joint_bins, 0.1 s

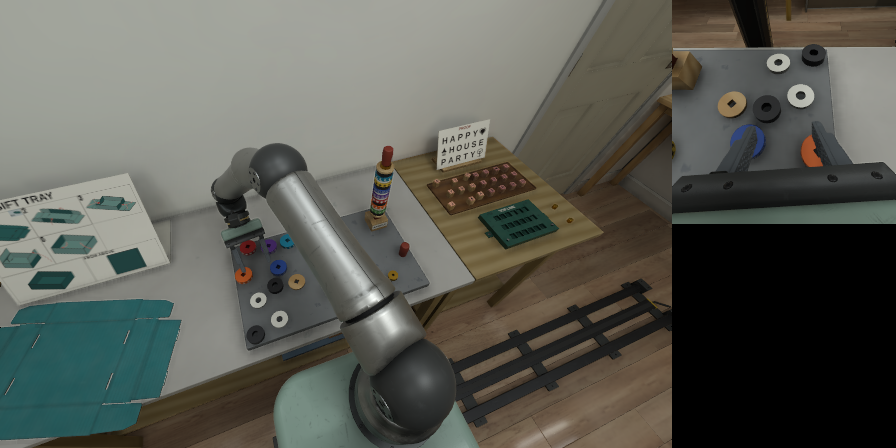R joints -14 67 12 70 0 86 16, 481 207 87, -69 -9 -72, -14 99 0, 64. Torso joints 583. Base. Head -19 52. Camera 3 125 817, 58 -20 -79, -33 -94 0

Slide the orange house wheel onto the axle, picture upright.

124 134 129 117 128 133 129 149 128 128 128 128 128 128
